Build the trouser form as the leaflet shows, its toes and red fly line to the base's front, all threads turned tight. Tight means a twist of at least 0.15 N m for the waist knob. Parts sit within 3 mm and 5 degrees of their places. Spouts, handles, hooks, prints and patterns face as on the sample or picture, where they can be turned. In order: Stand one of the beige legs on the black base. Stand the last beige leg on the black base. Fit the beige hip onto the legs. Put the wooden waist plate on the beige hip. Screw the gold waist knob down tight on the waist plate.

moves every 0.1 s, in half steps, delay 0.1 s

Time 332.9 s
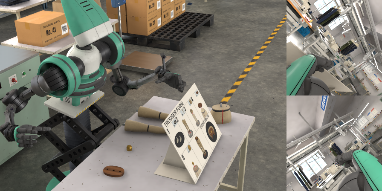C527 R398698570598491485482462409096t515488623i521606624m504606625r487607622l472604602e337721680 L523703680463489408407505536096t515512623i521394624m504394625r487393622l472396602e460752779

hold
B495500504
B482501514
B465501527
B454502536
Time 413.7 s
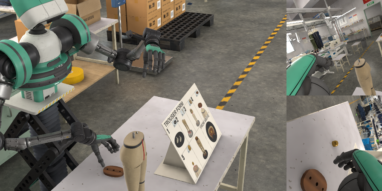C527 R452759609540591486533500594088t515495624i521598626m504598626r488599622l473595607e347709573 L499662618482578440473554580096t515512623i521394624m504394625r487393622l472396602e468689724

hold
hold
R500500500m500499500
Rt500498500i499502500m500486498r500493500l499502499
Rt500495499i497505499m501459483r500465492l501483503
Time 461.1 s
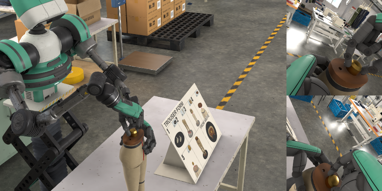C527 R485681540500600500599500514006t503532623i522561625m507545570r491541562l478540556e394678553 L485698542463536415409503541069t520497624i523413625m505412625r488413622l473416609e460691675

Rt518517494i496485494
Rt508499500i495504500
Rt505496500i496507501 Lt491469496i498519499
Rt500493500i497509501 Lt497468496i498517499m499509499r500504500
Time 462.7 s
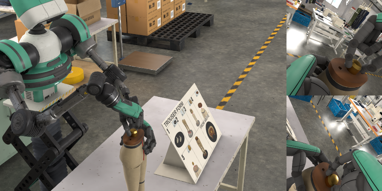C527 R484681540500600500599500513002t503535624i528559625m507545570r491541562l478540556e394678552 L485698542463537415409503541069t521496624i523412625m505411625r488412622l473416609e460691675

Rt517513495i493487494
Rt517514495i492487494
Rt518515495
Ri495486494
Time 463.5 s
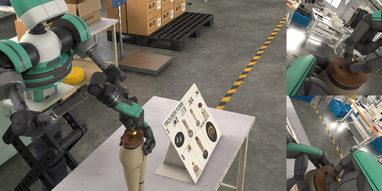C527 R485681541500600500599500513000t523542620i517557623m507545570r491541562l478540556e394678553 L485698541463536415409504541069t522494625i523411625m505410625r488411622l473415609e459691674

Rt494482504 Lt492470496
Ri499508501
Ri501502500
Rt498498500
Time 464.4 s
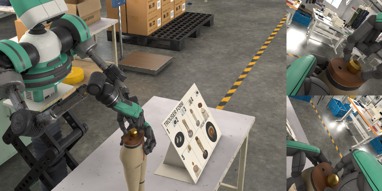C527 R485681540500600500599500513018t516524624i515571625m507544573r490540565l478540557e394678552 L485698542463537414409503541069t521495624i523411625m505411625r488412622l473415609e459691675

Rr500500502l500500501
Rr500500501
hold
Rl501499501 L500504500
L500500500500500500500
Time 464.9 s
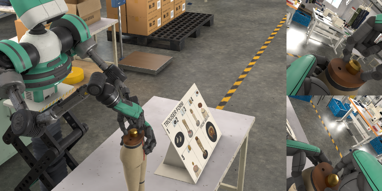C527 R485681540500600500599500513018t516524624i515570625m507543574r490540566l478540559e394678552 L485698542463536414409503541069t520495625i522412625m505411625r488412622l473415609e460691675

hold
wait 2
L500500500500500500500
hold
hold
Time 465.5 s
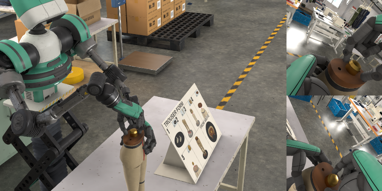C527 R485681539500600500599500513018t516524624i515570625m507543574r490540566l479539559e394678552 L485697542463536415409502541069t518495625i522412625m505411625r488412622l472415609e460691675

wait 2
Lt497484500i500509500m500505500r500502500
Lt501500500i500501500m500501500r500501500
Lt500501500i500499500m500499500r500499500l500499500
Lt500501500i500498500m500498500r500498500l500498500
Lt499501500i500497500m500497500r500497500l500497500
Lt499502500i500497500m500497500r500497500l500497500
Lt498507500i500493500m500492500r500492500l501493498
Lt497506500i499494500m500495500l500492498
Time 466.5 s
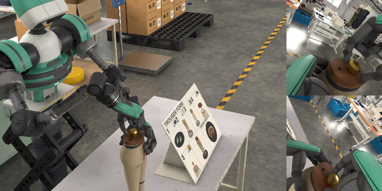C527 R485681539500600500599500513018t516524624i515570625m507543574r490540566l479539559e394678552 L485698542463536415409502541077t519500624i522408625m505407625r487408622l472411609e460691675

Lt497503500l500494498
Lr500499500l500496499
Ll500497499
hold
hold
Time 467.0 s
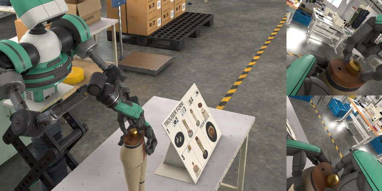C527 R485681539500600500599500513018t516524624i515570625m507543574r490540566l479539559e394678552 L485698542463536415409502541087t516504624i521402625m505403625r487402622l472402606e460691675

R500480502t499493500i500506500 L506502519502500500500t499505499i500498500m499494500r500494500l500495498
R494458501t499488500i500512500 L516504538504500500500t499508498i500492499m499491500l500493496
R472442499t499483500i500516500 L528492563r500494500
R444444496t500486500i500513500 L534476578t500504499m500496500r500496500
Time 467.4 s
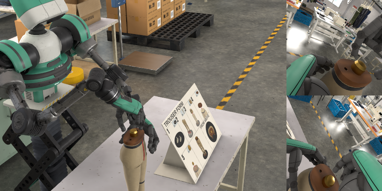C527 R483674539500600500599500513034t515513624i515581625m507544574r490540566l479539559e394675551 L488698549463538415409501540096t515511623i521395624m504395625r487396622l473398603e462692681

R416462492 L536466584500500502500
R399486488 L534468580l499498499e533488574
R395500485 L526474563e528486561
R403502486e410510475 L518480542
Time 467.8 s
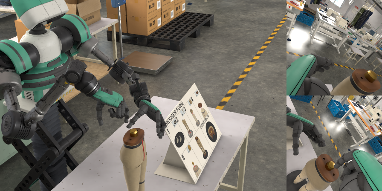C527 R464669537501600500599499512047t515504624i515589625m507544574r490540566l479539559e382678547 L495692565463537415408500540096t515512623i521394624m504394625r487393622l472396602e468691696

R425502490e422500478 L510490521
R446500493
R472502497
R490500499
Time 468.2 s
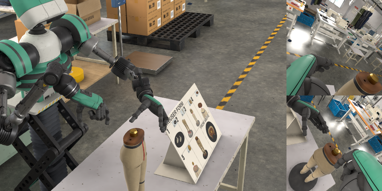C527 R452670536500600500599500512047t515504624i515589625m507544574r490540566l479539559e370679544 L496691567463537415409500540096t515512623i521394624m504394625r487393622l472395602e469690698

L500500500
hold
hold
hold
R498498502
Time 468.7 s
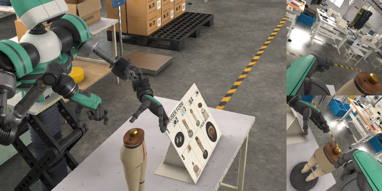C527 R452670536500600500599500513047t515504624i515589625m507544574r490540566l479539559e370679544 L496691567463537415409500540096t515512623i521394624m504394625r487393622l472395602e469690698

hold
hold
hold
hold
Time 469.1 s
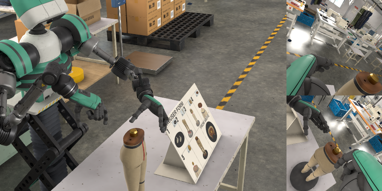C527 R452670536500600500599500513047t515504624i515589625m507544574r490540566l479539559e370679544 L496691567463537415409500540096t515512623i521394624m504394625r487393622l472395602e469690698

hold
hold
hold
hold
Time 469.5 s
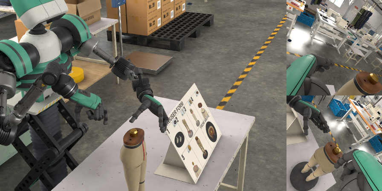C527 R452670536500600500599500513047t515504624i515589625m507544574r490540566l479539559e370679544 L496691567463537415409500540096t515512623i521394624m504394625r487393622l472395602e469690698

hold
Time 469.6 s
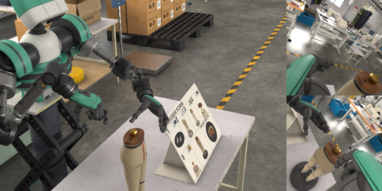C527 R452670536500600500599500513047t515504624i515589625m507544574r490540566l479539559e370679544 L496691567463537415409500540096t515512623i521394624m504394625r487393622l472395602e469690698

hold
hold
hold
hold
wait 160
done
